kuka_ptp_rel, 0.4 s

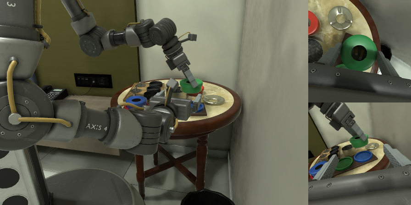R joints -18 10 -7 91 -36 19 -4, 396 -104 270, 72 69 0, 69 -72 0, 110. L joints 20 6 -44 95 -23 -77 -130, 511 13 273, 47 -16 -87, -33 -94 0, 85. Torso joints 663. Base. Camera 56 -697 532, 36 85 -38, 91 -40 -4

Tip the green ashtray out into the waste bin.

R: PTP_REL {A1 5.75, A2 -3.66, A3 -2.69, A4 -4.50, A5 1.55, A6 -2.93, A7 -1.36}
L: PTP_REL {A1 -1.39, A2 -2.96, A3 1.96, A4 3.35, A5 -4.07, A6 -4.16, A7 -0.61}
L: GRIP(74.9)
SET_torso({t1 0.8})
